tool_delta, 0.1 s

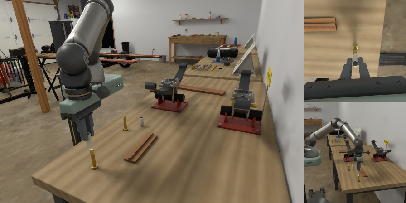R -204 291 484, 0 100 0, -38 0 -93, 16. Base. Camera 1216, -1 37 93, 100 3 0

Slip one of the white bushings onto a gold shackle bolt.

R504499518500500500484 B500500500
